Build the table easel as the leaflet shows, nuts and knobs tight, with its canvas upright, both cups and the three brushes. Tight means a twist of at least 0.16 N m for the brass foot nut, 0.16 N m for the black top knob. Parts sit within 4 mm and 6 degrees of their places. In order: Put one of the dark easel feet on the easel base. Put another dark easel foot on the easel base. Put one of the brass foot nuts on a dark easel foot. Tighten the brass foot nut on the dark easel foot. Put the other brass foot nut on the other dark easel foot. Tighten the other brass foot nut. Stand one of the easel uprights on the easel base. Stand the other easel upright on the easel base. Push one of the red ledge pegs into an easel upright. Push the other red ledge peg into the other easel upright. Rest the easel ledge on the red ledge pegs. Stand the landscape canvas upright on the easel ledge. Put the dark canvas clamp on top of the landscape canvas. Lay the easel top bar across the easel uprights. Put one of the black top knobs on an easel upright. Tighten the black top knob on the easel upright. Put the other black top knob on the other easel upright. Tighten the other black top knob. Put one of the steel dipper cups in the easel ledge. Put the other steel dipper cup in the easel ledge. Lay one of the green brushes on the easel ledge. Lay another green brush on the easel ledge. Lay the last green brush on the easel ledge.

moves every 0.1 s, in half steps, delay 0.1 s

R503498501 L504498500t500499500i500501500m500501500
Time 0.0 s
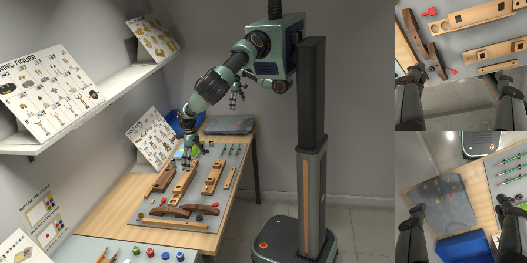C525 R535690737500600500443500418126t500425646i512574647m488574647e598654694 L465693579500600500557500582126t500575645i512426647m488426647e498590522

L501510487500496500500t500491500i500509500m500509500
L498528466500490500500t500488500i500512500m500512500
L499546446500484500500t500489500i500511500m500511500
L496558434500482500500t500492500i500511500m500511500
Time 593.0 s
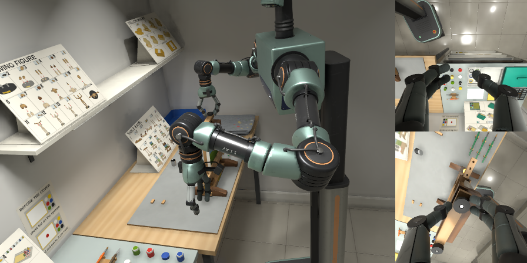C525 R490657632500600500596500527031t500475646i512523647m488524647e556618671 L477644434500600499465499406040t500529645i512471647m488472646e550608409

Rt500504498i500498499m500497499
Rt500509496i500494497m500494497
Rt500512495i500492497m500491497
R503498501t500511496m500492497
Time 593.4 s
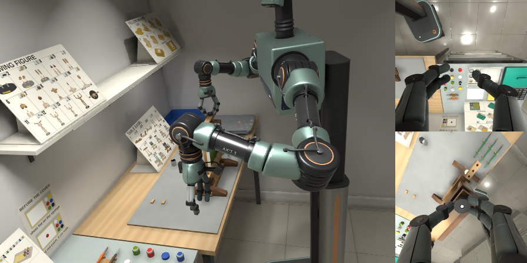C525 R490657632500600500592500538023t500480645i512519646m488520647e556619671 L477644434500600500465499406040t500529645i512471647m488472646e550608409

Rt500513495i500491497m500490496
Rm500489496
Rt500514495i500490497
Rt500515495m500488497
R503498501500508500500i500489497
R503498501500546500500
R501498502501588502500t500514495i500490497m500488496
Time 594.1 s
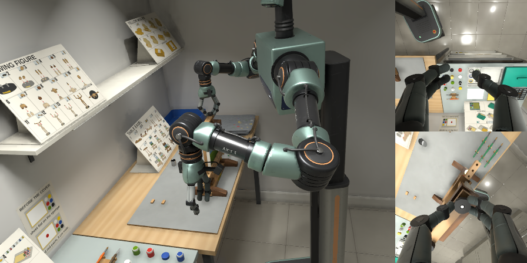C525 R490657632500600500595500532022t500480645i512519646m488520647e556619671 L477644434500600499465499406040t500529645i512471647m488472646e550608409

R501498502501608502500
R503498503500612500500t500512495i500491497m500489496
R503498503498616501500t500511496i500492498m500490497
R505498502498614501500
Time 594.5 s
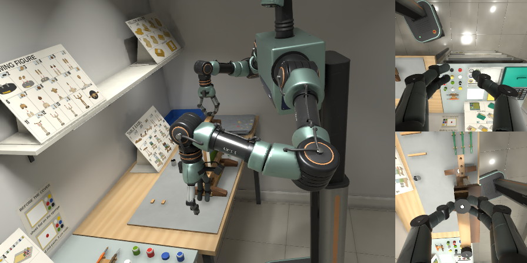C525 R490657632500600500585500448022t500480645i512519646m488520647e556618671 L477644434500600499465499406040t500529645i512471647m488472646e550608409

R504498500500614500500
R503498501500614500500
R503498501500614500500t500511496
R504498500500614500500
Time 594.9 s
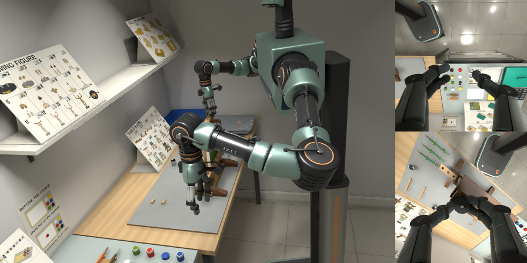C525 R490657632500600500528500404022t500480645i512519647m488520647e557617672 L477644434500600499465499406040t500529645i512471647m488472646e550608409

R504496500500614500500
R504498500500614500500
R504498500500616500500
R504496500500614500500
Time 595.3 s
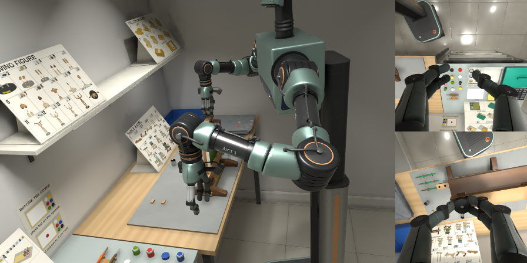C525 R490657632500600500449500414022t500480645i512519647m488520647e557617672 L477644434500600499465499406040t500529645i512471647m488472646e550608409

R504498500500614500500
R504498500500616500500
R504496498500614500500
R504496498500612500500
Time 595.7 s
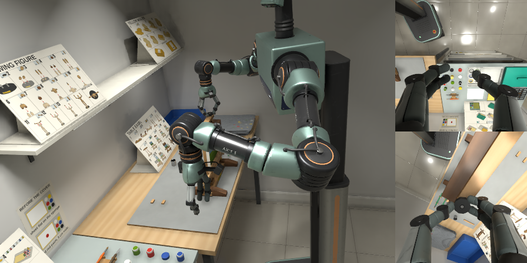C525 R490657632500600500402500480022t500480645i512519647m488520647e557616672 L477644434500600499465499406040t500529645i512471647m488472646e550608409

R502498499500616500500
R503498501500616500500t500510496i500493497m500491497
R503496501500614500500
R502496499500614500500
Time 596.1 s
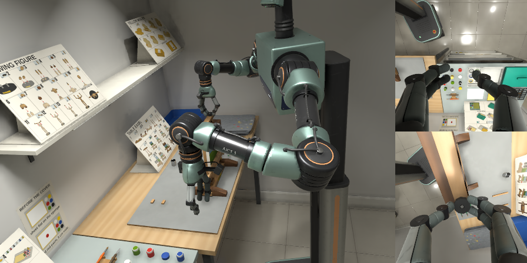C525 R490657632500600500419500558023t500480645i512519646m488520647e557618671 L477644434500600500465499406040t500529645i512471647m488472646e550608409

R502496499500616500500t500512496
R503496501500614500500t500513496i500492498m500490497
R503496501500614500500t500513495i500492497
R503496501501612502500
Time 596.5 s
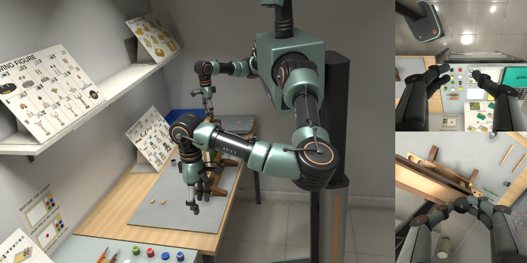C525 R490657632500600500498500600022t500480646i512519646m488520647e556619671 L477644434500600499465499406040t500529645i512471647m488472646e550608409

R503496501501616502500
R503496501500608500500t500509497i500494498m500493498
R503496501498568501500t500503499i500498499m500497499
Rt500499500i500501500m500501500
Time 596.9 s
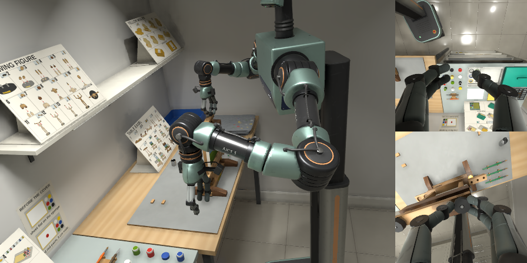C525 R490657632500600500561500579023t500480645i512519646m488520647e556619670 L477644434500600499465499406040t500529645i512471647m488472646e550608409

R504496500500504500500t500498500i500502500m500502500
Rt500497500i500503500m500503500
Ri500503500m500503500
hold
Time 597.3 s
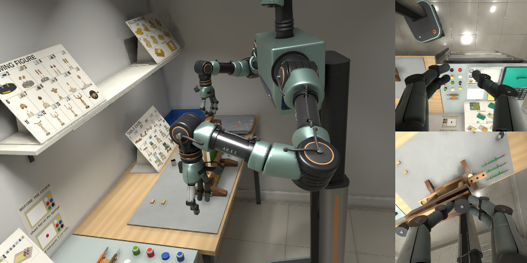C525 R490657632500600500565500576030t500476646i512522646m488524647e556619671 L477644434500600499465499406040t500529645i512471647m488472646e550608409

Rt500499500m500501500
Ri500501500
Ri500501500
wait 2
R503498501500454500500
R503498501500408500500
R503498501500388500500
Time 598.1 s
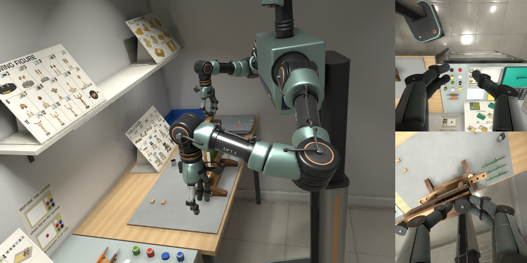C525 R490657632500600500547500588031t500475646i512524646m488524647e556619671 L477644434500600500465499406040t500529645i512471647m488472646e550608409

R504498500500386500500
R504498500500384500500
R505498502500384500500
R505498502500386500500
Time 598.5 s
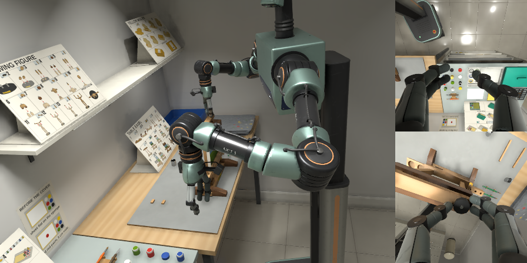C525 R490657632500600500477500597031t500475646i512524646m488524647e556619671 L477644434500600499465499406040t500529645i512471647m488472646e550608409

R505500502501386502500
R503500501501386502500
R503498501500386500500
R503498503500386500500
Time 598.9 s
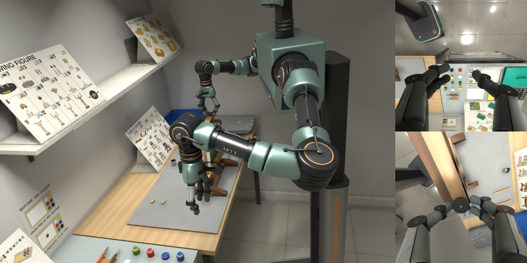C525 R490657632499600500408499539032t500475646i512524646m488524647e557617672 L477644434500600499465499406040t500529645i512471647m488472646e550608409

R502498504500386500500
R503498503500386500500
R503498501500384500500
R503498501500384500500
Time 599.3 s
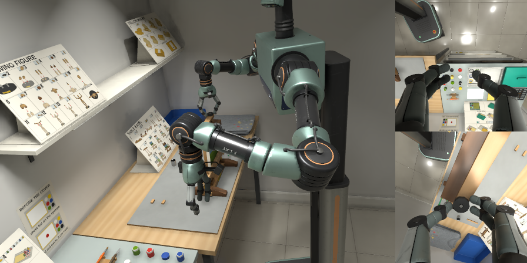C525 R490657632500600500409500459032t500475646i512524646m488524647e557615673 L477644434500600499465499406040t500529645i512471647m488472646e550608409

R501498502500392500500t500505500i500496500m500495500
R503498501500432500500t500506500m500494500
R503498501500474500500i500496500
Rt500502499i500499500m500499499
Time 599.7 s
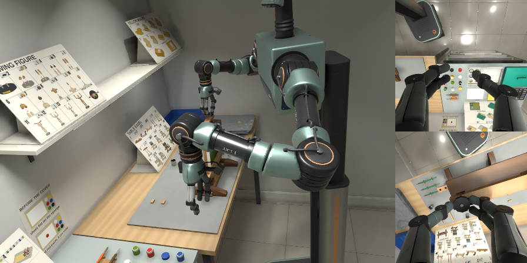C525 R490657632500600500448500415026t500478646i512522646m488521647e557616673 L477644434500600499465499406040t500529645i512471647m488472646e550608409

Rt500508497i500495498m500495498
Rt500514494i500490496m500490496
Rt500516494i500488496m500488496
hold
Rt500515494i500488496m500488496
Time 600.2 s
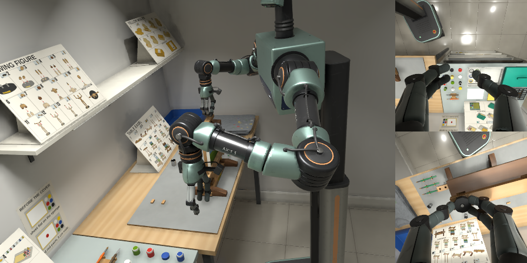C525 R490657632500600500449500414022t500480645i512520646m488519646e557616672 L477644434500600499465499406040t500529645i512471647m488472646e550608409

hold
hold
R504498500500546500500
R504498500502592499500
R506498499502612499500
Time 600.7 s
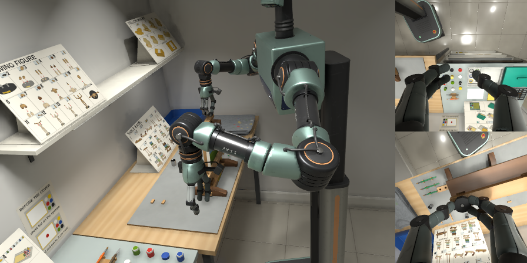C525 R490657632500600500440500420022t500480645i512520646m488519646e557616673 L477644434500600499465499406040t500529645i512471647m488472646e550608409

R504498498501612502500
R504498498501614502500
R504498498500614500500
R502498499498614501500
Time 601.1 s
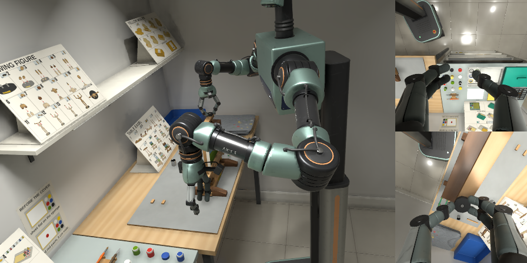C525 R490657632500600501401500490022t500480645i512520646m488519646e557617672 L477644434500600499465499406040t500529645i512471647m488472646e550608409

R502498499499614503500
R503498501500614500500
R503498501500614500500i500492498m500486496
R503498501500614500500
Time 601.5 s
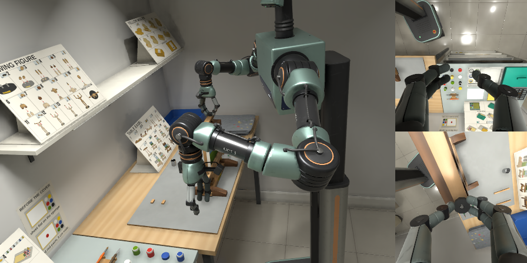C525 R490657632500600500425500566021t500480645i512517645m488520646e557617672 L477644434500600500465499406040t500529645i512471647m488472646e550608409

R503498503500612500500
R504498505500458500500i500495498m500485495
hold
Ri500498499m500483494
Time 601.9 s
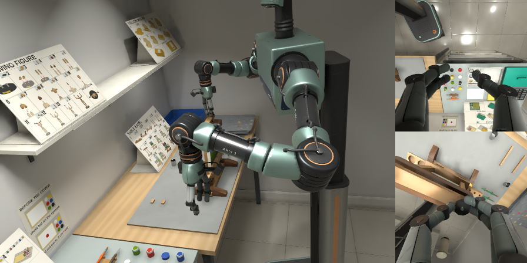C525 R490657631500600500458500591021t500480645i512515645m488521647e556618671 L477644434500600500465499406040t500529645i512471647m488472646e550608409

hold
Ri500494498m500485495
hold
R503500501500502500500t500521492i500489497m500481493
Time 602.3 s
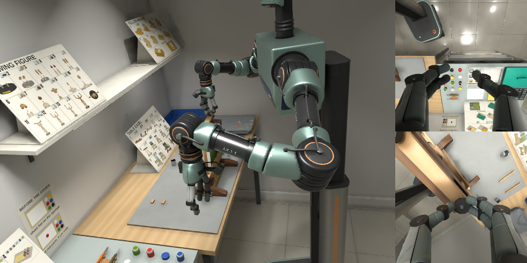C525 R490657632500600500441500581021t500480645i512517645m488520647e557618671 L477644434500600500465499406040t500529645i512471647m488472646e550608409

R503500503498506501500t500523490i500488496m500479492
R503498503498510501500
R504498505500510500500
R503498503500510500500
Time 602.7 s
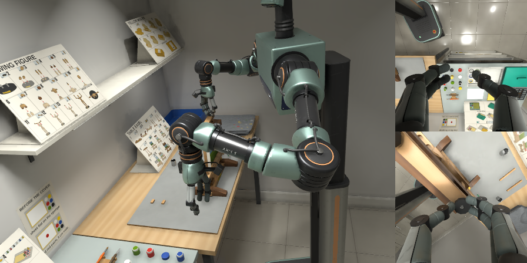C525 R490657632500600500447500585020t500481645i512516645m488520647e557617672 L477644434500600500465499406040t500529645i512471647m488472646e550608409

R502500504500510500500
R503500503500512500500
R503498503500512500500
R503498503500512500500
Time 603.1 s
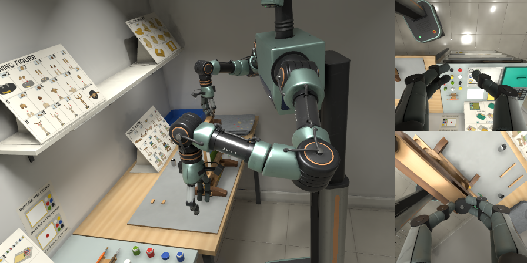C525 R490657632500600500453500588020t500481645i512516645m488520647e557617672 L477644434500600500465499406040t500529645i512471647m488472646e550608409

R503500503500512500500
R503500503500514500500
R503498503500514500500
R503498503500512500500
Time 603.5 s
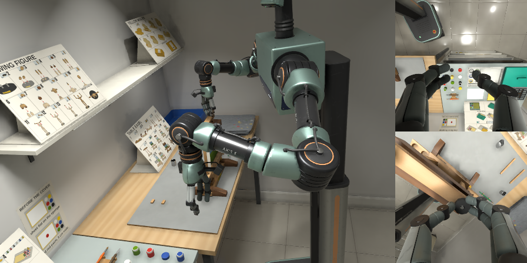C525 R490657632500600500461500592020t500481645i512516645m488521647e557618671 L477644434500600500465499406040t500529645i512471647m488472646e550608409

R503498503500500500500
hold
hold
hold
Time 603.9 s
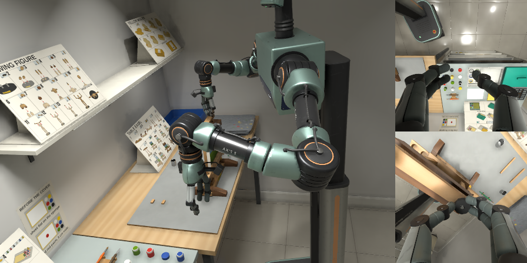C525 R490657632500600500460500592020t500481645i512516645m488521647e557618671 L477644434500600500465499406040t500529645i512471647m488472646e550608409

Rm500478491
Rt500521491i500489496m500479492
Rt500510497i500495499m500490497
Rt500499500i500501500m500500501
Rt500499500i500502500m500502500
Rt500498500i500503500m500503500
Rt500497499i500504500m500504499
Rt500493500i500510501m500507500
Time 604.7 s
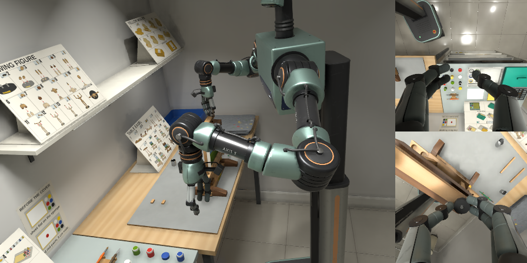C525 R490657632500600500461500592026t500478646i512518646m488523647e557618671 L477644434500600500465499406040t500529645i512471647m488472646e550608409

Rt500492500i500511501m500505500
Rt500494500i500508501
Rt500498500
Ri500501500
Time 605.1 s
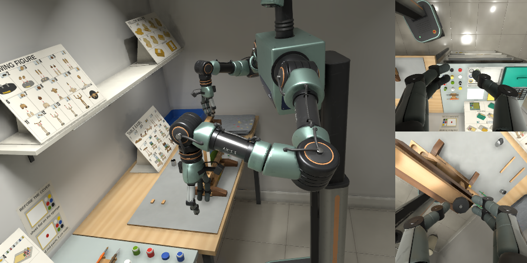C525 R490657632500600500461500592041t500470645i512528647m488528647e557618671 L477644434500600499465499406040t500529645i512471647m488472646e550608409

R502486499
R503464501
R503444501
R504434500
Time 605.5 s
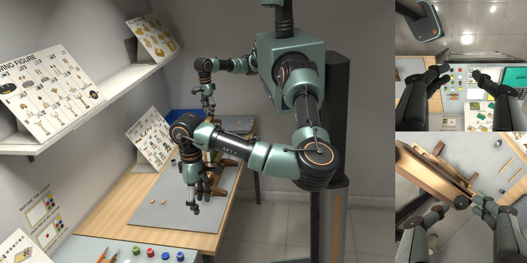C525 R490651632500600500461500592041t500470645i512529647m488528647e555613674 L477644434500600499465499406040t500529645i512471647m488472646e550608409

R504448500
R503474503
hold
hold
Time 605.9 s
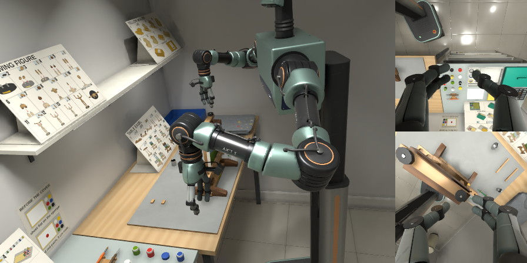C525 R490644632500600500461500592041t500470645i512529647m488528647e553608676 L477644434500600500465499406040t500529645i512471647m488472646e550608409

R504500500
hold
B501500502
B508499511
B520499527
B533499545
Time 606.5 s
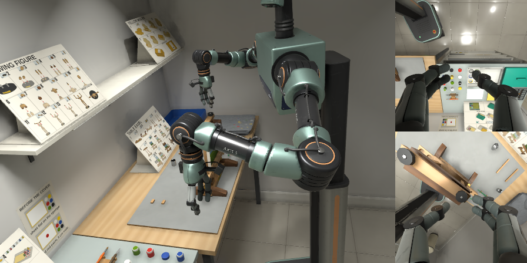C525 R489644631500600500460500592041t500470645i512529647m488528647e550607676 L478644433499600499466499406040t500529645i512471647m488472646e550608409

B542499557
B547499565
B545499563
B542499558
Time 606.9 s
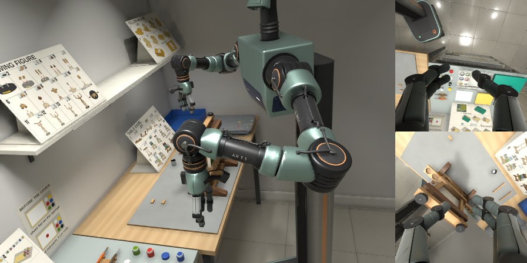C525 R460644616500600500446500584041t500470645i512529647m488528647e514608669 L479644419499600499481499402040t500529645i512471647m488472646e555608406

B531499543
B519500527
hold
hold
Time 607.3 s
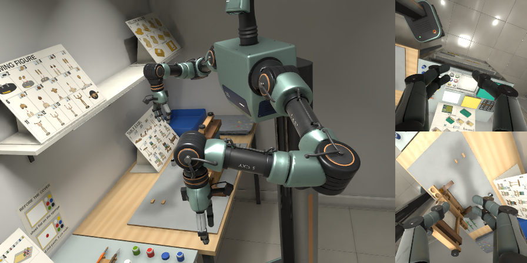C525 R435645598500600501435500576041t500470645i512529647m488528647e483606660 L481645405500600500495500400040t500529645i512471647m488472646e560606403

hold
R501500506
hold
hold
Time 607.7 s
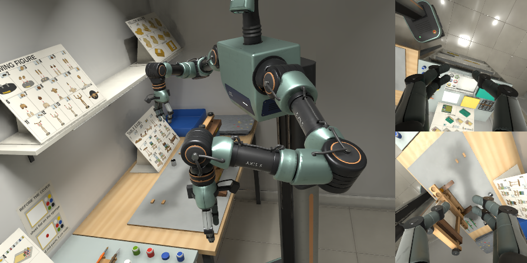C525 R438644599499600500435500576041t500470645i512529647m488528647e483607660 L484644406499600499495499400040t500529645i512471647m488472646e560608403

hold
hold
hold
hold
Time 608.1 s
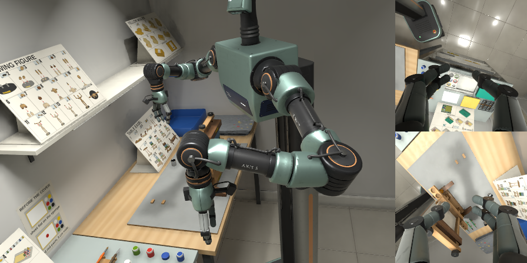C525 R436644598500600500435500576041t500470645i512529647m488528647e483608659 L482645406500600500495500400040t500529645i512471647m488472646e560608403

R485520511494506501500t500499500i500501500m500501500
R461544517488510498500
R446564526484514498500
R441574530482518499500
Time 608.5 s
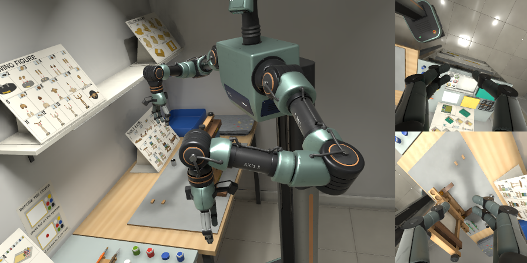C525 R433649600500600496438503579042t500470645i512529647m488529647e485606661 L483644406500600499495499400040t500529645i512471647m488472646e560608403

R447576538485518500500
R454580544487518501500
R460578550491518504500
R467580555493518505500
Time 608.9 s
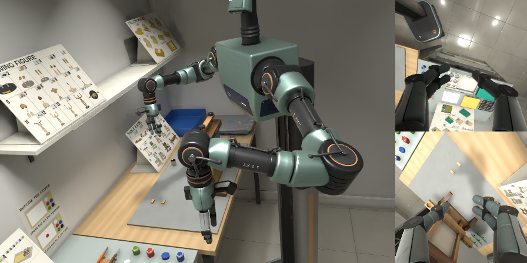C525 R421665607500599485449513585042t500470645i512529647m488529647e488612659 L483644406500600499495499400040t500529645i512471647m488472646e560608403

R474580561495516504500
R482580564498516505500
R492576567502514504500
R499574568503514503500
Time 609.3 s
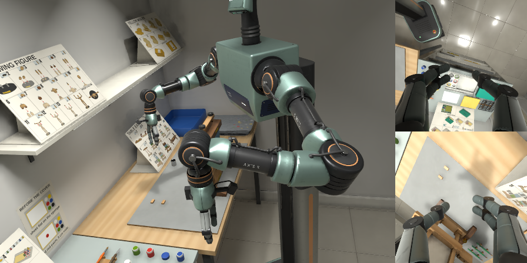C525 R414684621495598481460515591042t500470645i512529647m488529647e492617658 L483644406500600499495499400040t500529645i512471647m488472646e560608403

R505574572504512505500
R510572574506512504500
R517568575508512503500
R524566575508510503500
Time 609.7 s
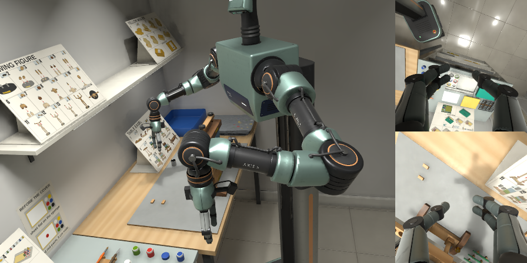C525 R415699635493598484467513594042t500470645i512529647m488529647e495619658 L483644406500600499495499400040t500529645i512471647m488472646e560608403

R529566577510510502500
R532562575512508502500
R535560576512508502500
R535558570510508502500
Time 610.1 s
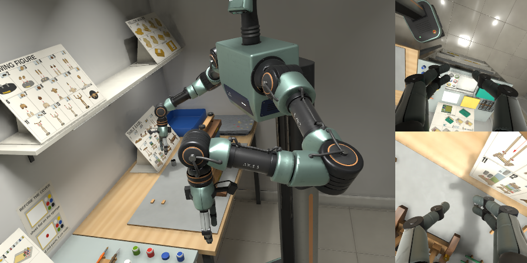C525 R420713651491599491474506596043t500470645i512529647m488529647e498622657 L483644406500600499495499400040t500529645i512471647m488472646e560608403

R529556557509506501500
R520548537506504499500
R509526516
hold
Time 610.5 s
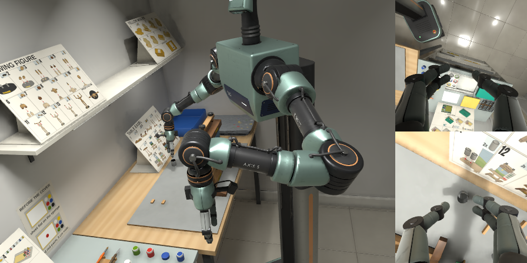C525 R426725663490599497478501598043t500470645i512529647m488529647e500627654 L483644406500600499495499400040t500529645i512471647m488472646e560608403

hold
R502498499
hold
hold
hold
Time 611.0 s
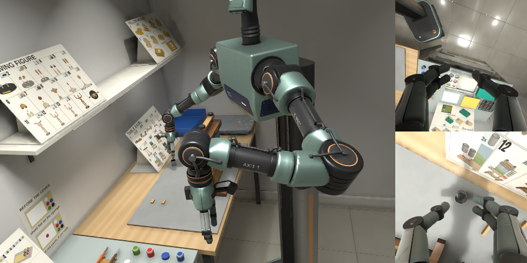C525 R426726664490599498478500598043t500470645i512529647m488529647e500628653 L483644406500600499495499400040t500529645i512471647m488472646e559608403

hold
hold
R499498498
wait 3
R502518499501500502500
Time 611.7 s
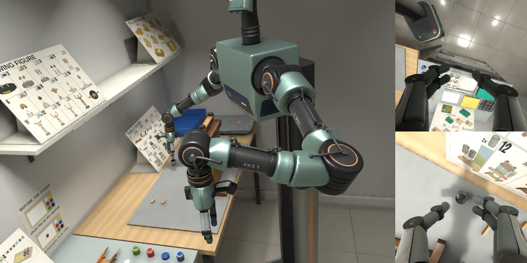C525 R426726664490599498478500598043t500470645i512529647m488529647e499628653 L483644406500600499495499400040t500529645i512471647m488472646e559608403

R502536499
R501546497
R499544498
R502536499
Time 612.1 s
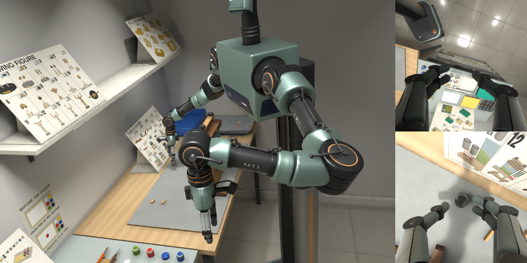C525 R426732663489599498478500598043t500470645i512529647m488529647e498633648 L483644406500600499495499400040t500529645i512471647m488472646e559608403

R503526501
R503512501
hold
hold
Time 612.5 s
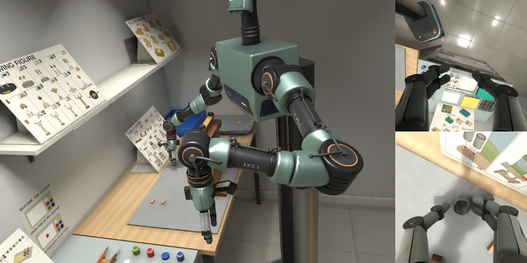C525 R426739663489599498478500598043t500470645i512529647m488529647e495636644 L483644406500600499495499400040t500529645i512471647m488472646e560608403

hold
hold
Rt500508500i500492500m500491500
Rt500511500i500488500m500488500
Rt500503500i500499500m500498499
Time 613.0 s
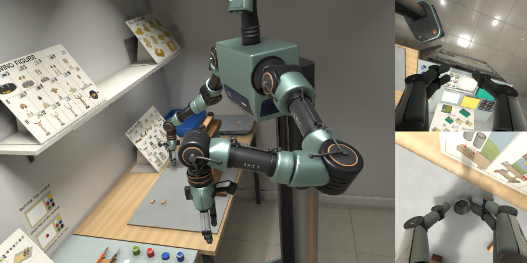C525 R426739663489599498478500598031t500475645i512524647m488523647e495636644 L483644406500600499495499400040t500529645i512471647m488472646e560608403

Rt500507498i500494498m500494498
Rt500514495i500489496m500488496
Rt500522492i500482495m500482495
Rt500520492i500483495m500482494
